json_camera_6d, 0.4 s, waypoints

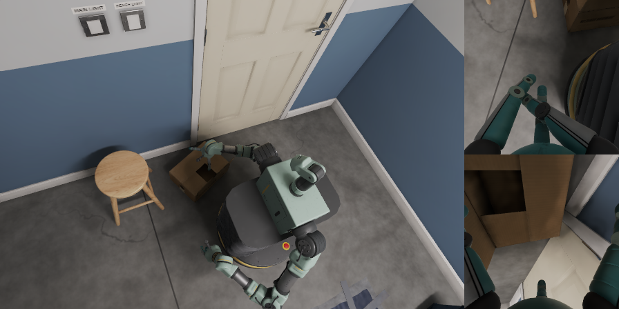R -186 -3 1821, -27 17 95, -23 -97 11, 142, tips 0 -109 127, 95 55 129, -96 55 129. L -150 526 1501, -47 -4 88, 44 -88 19, 30, tips 0 -34 130, 13 -13 155, -16 -8 155. Camera 1931, 15 -44 -89
{"right": {"position": [-0.186, -0.003, 1.821], "rotation": [-0.935, 0.188, -0.300, -0.229, -0.968, 0.106], "gripper": 0.142, "thumb": [0.000, -0.109, 0.127], "index": [0.095, 0.055, 0.129], "middle": [-0.096, 0.055, 0.129]}, "left": {"position": [-0.150, 0.526, 1.501], "rotation": [-0.767, -0.475, -0.432, 0.436, -0.879, 0.192], "gripper": 0.030, "thumb": [0.000, -0.034, 0.130], "index": [0.013, -0.013, 0.155], "middle": [-0.016, -0.008, 0.155]}}

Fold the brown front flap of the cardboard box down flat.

{"right": {"position": [-0.205, 0.045, 1.905], "rotation": [-0.935, 0.187, -0.301, -0.229, -0.967, 0.108], "gripper": 0.142, "thumb": [0.000, -0.109, 0.127], "index": [0.096, 0.055, 0.129], "middle": [-0.096, 0.055, 0.129]}, "left": {"position": [-0.150, 0.527, 1.502], "rotation": [-0.766, -0.475, -0.432, 0.436, -0.879, 0.193], "gripper": 0.031, "thumb": [0.000, -0.034, 0.130], "index": [0.013, -0.012, 0.155], "middle": [-0.015, -0.008, 0.155]}}
